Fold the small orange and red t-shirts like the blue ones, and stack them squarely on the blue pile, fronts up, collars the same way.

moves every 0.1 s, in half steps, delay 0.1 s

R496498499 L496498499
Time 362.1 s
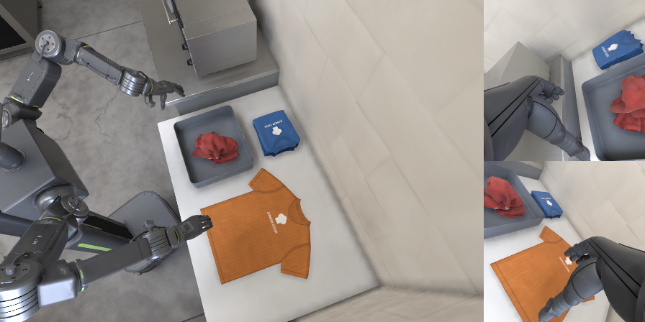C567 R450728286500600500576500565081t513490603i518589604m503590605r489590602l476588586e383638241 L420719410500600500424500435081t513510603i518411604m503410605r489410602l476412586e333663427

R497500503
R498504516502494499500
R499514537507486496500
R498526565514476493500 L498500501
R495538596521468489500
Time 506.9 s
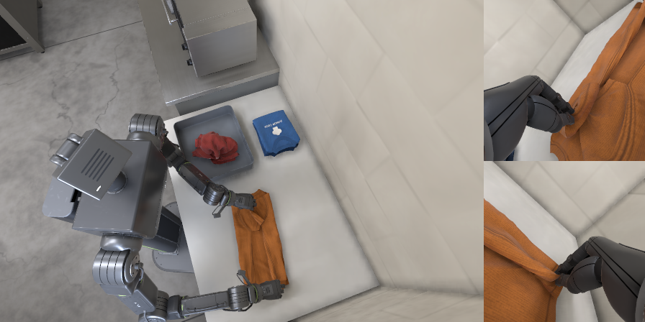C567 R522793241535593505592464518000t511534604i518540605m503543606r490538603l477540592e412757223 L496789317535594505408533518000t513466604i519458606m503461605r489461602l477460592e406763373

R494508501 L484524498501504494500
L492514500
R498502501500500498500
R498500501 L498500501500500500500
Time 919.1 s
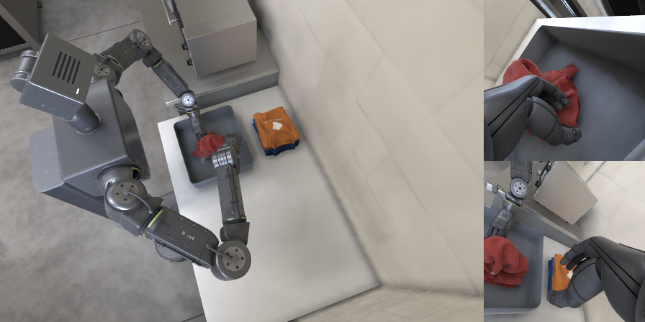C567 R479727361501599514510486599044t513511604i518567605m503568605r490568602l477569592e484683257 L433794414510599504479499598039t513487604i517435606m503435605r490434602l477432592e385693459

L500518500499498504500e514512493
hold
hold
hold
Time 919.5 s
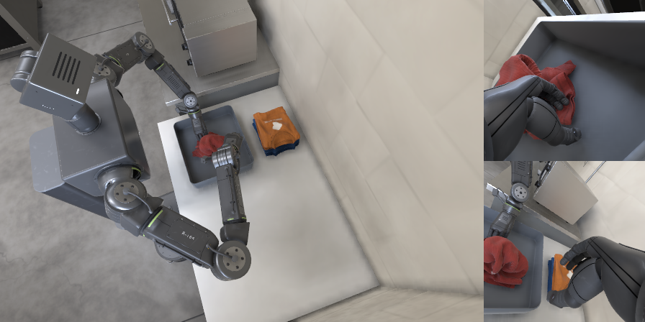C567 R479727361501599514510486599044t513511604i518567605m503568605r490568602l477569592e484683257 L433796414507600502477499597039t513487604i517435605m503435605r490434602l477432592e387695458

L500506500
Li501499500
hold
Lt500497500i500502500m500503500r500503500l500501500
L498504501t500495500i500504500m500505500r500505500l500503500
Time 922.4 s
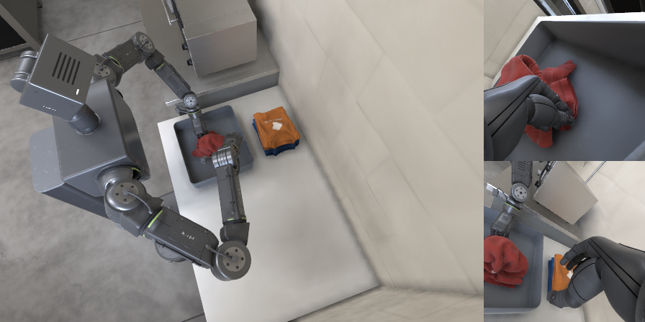C567 R479727361501599514510486599044t513511604i518567605m503568605r490568602l477569592e484683257 L433796414507600503477499597000t512465606i516456606m502460606r490462602l477460591e387695458

L498480500
L498462500i500517493
L498446500500498498500
L499436498500494498500
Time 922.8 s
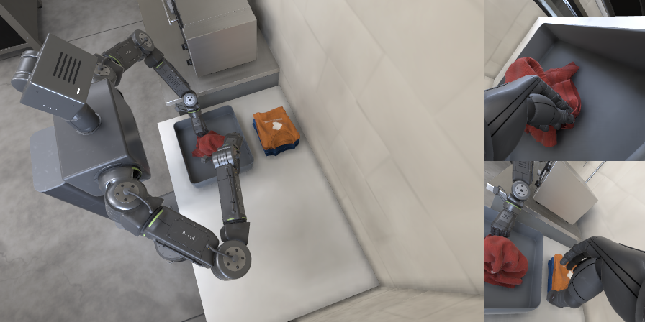C567 R480727361501599514510486599044t513511604i518567605m503568605r490568602l477569592e484683257 L433793414507600503477499597000t513464605i518455606m502460606r490462602l477460591e387693459

L501432496501490496500
L504432493499488494500e484454517
L506434493499488494500
L508434492499488494500
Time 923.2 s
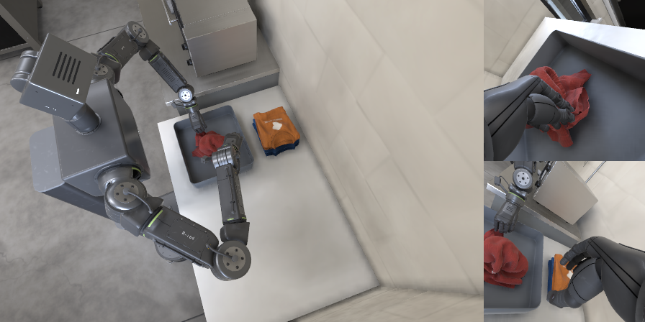C567 R479727361501599514510486599044t513511604i518567605m503568605r490568602l477569592e484683257 L434782414510599504472499596000t514463605i519455606m502461606r490462602l477460591e383684462

L511434490499488494500
L513434489500486492500
L513434489500484492500
L515434489498482489500
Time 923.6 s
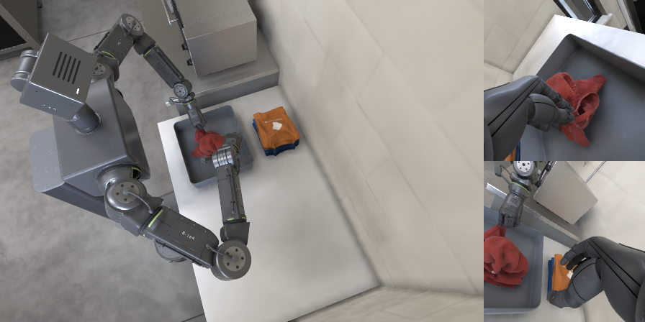C567 R479727361501599514510486599044t513511604i518567605m503568605r490568602l477569592e484683257 L436772412513599504465500594000t514463605i519455606m502461606r490462602l477460591e380678464

L517434490497480487500
L519436488496480484500
L522438487496480484500
L524440487496480484500
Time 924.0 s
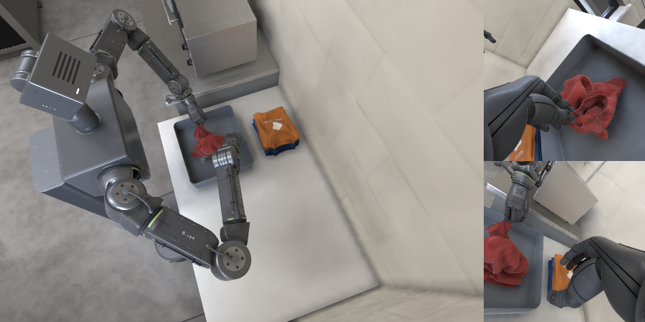C567 R479727361501599514510486599044t513511604i518567605m503568605r490568602l477569592e484683257 L439763411519598505457504590000t514463605i519455606m502461606r490462602l477460591e375675465

L526440486496480484500
L528442486496480484500
L530444485495480486500
L526452486497482489500
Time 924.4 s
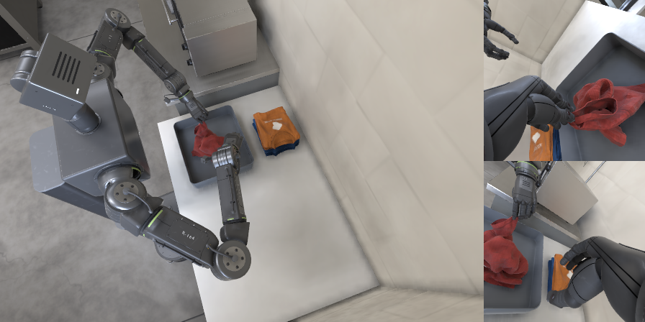C567 R479727361501599514510486599044t513511604i518567605m503568605r490568602l477569592e484683257 L443754410526596505448510585000t514463605i519455606m502461606r490462602l477460591e371674464

L521462489496486491500
L512476493
hold
L500494498
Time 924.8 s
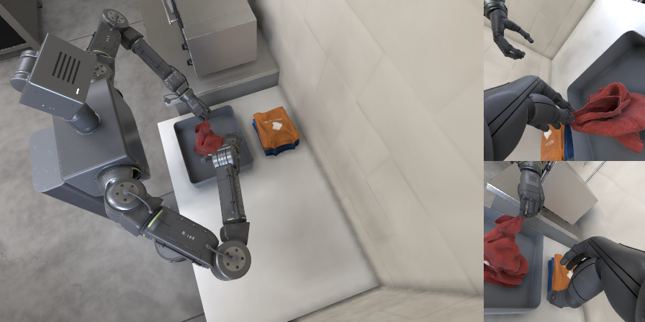C567 R479727361501599514510486599044t513511604i518567605m503568605r490568602l477569592e484683257 L447748408530595505442514580000t514463605i519455606m502461606r490462602l477460591e369674464

L499498498500498498500
L499498498
hold
hold
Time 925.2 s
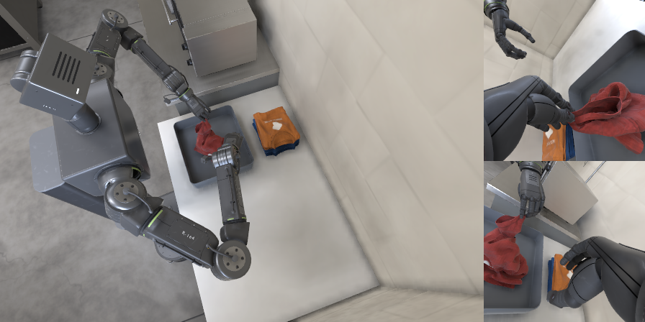C567 R479727361501599514510486599044t513511604i518567605m503568605r490568602l477569592e484683257 L447748408531595505442514580000t514463605i519455606m502461606r490462602l477460591e368675464

hold
hold
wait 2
R501500496502500499500t500497500i500503500m500503500r500503501l500503500 L505488497496498499500
R503502495504498499500t500491500i500509500m500508500r500509501l500508499 L511474497492496500500
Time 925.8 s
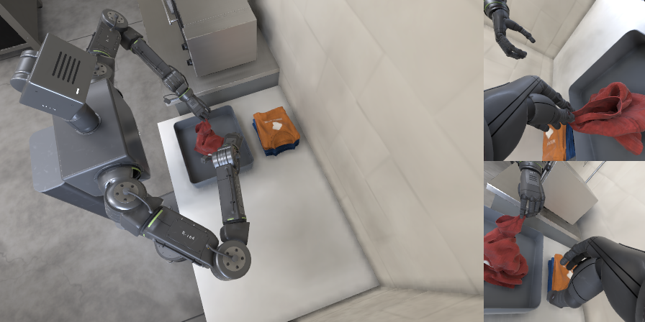C567 R479727361501599514510486599044t513511604i518567605m503568605r490568602l477570592e484683257 L447748408531595505442514580000t514463605i519455606m502461606r490462602l477460591e368675464

R508504492506498499500t500486500i500514500m500513500r500514500l500512497 L520456495486494499500
R511506490508498500500t500488500i500512500m500512500r500512500l500510497 L525442492482492498500
R513506489508498500500 L529434493478488497500
R513506489508498500500t500497500 L531430493476488496500t502474488
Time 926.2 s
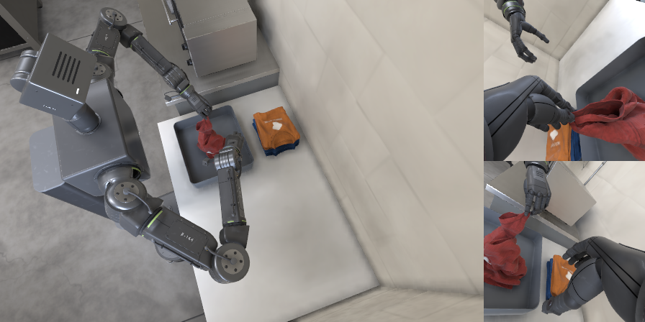C567 R481728360501598517509482598073t513497604i518582605m503582605r490583603l477583589e483683255 L451740407531595498439522576000t514463605i519455606m502461606r490462602l477460591e368672464

R513506489509498498500 L531428493476488496500
R513506489511498498500 L531428493476488496500
R515508489511498498500 L531428493476488496500
R515508489510498500500 L531428493476488496500
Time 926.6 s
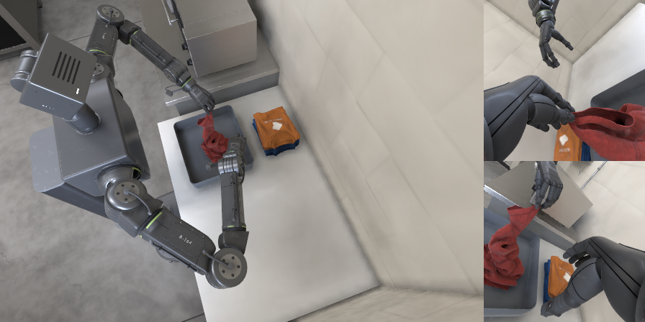C567 R483728359502598522508478597075t512496604i518583605m503583605r490583603l477583588e482683253 L455730406533594490435531569000t514463605i519455606m502461606r490462602l477460591e368670465

R515508489508498500500 L530426495476488496500
R515506489508500500500 L530426495476486496500e506484501
R515506489509498498500 L530426495476486496500e508482502
R515506489511498498500 L528426495476486496500
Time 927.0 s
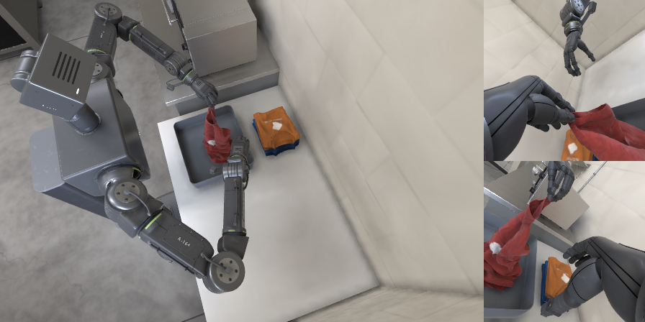C567 R486730357501596526507474596075t512496604i518583605m503583605r490583603l477583588e480682250 L460719405536591480431540560000t514463605i519455606m502461606r490462602l477460591e368668465

R515508489511498498500 L528426495479488493500
R515508489510498500500 L528426496483490492500
R515508489510498500500 L528426496486490488500
R515508489510498500500 L526426496489490487500
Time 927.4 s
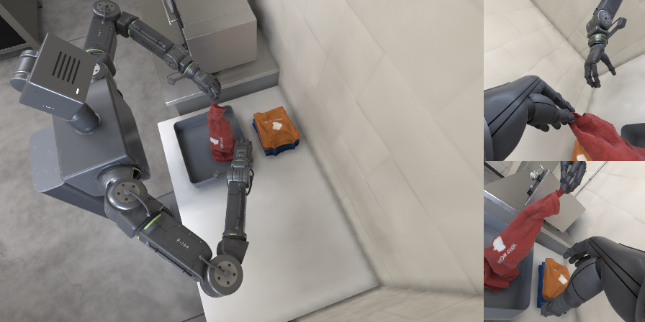C567 R489731356501595532506468595075t512496604i518583605m503583605r490583603l477583588e479682248 L465707405540588473429548551000t514462605i519455606m502461606r490462602l477460591e368666465

R515508489511498498500 L525426498491488485500
R515508487511498498500 L525426498491488485500
R515506487511498498500 L525426498491488485500
R515506487508498500500 L523426497491490485500
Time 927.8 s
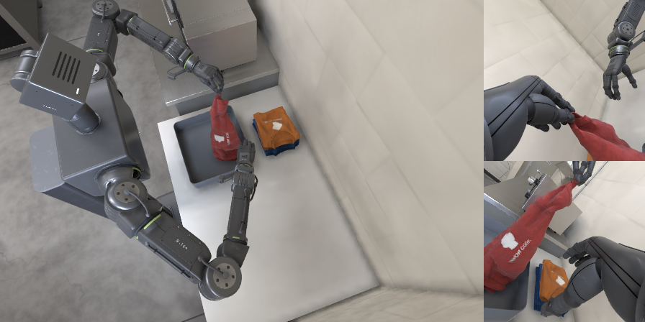C567 R491732354501593538504462593075t512496604i518583605m503583605r490583603l477583588e478681246 L470695404548582471430557543000t514462605i519455606m502461606r490462602l477460591e369665465

R515508489508498500500 L523426497491490485500
R517508490510498500500 L523426497491490485500
R517510490511498498500 L525424498492490484500
R517508488511498498500 L523424497492488484500
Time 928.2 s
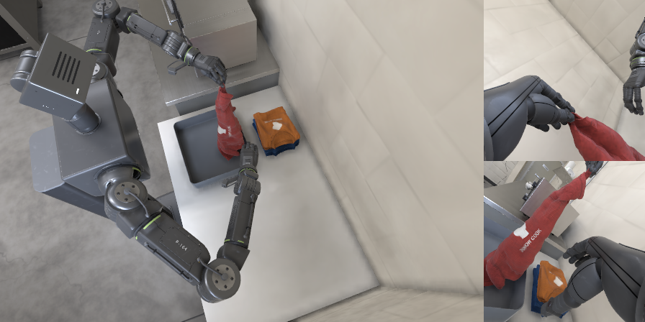C567 R494734353501591541503459591075t512496604i518583605m503583605r490583603l477583588e478681246 L474685404555578470432563538000t514462605i519455606m502461606r490462602l477460591e371664465

R517508488511498498500 L523424497492490484500
R515508487511498498500 L522424495493490486500
R515508489511498498500 L522424495493492486500
R515508489511498498500 L522424495493494486500
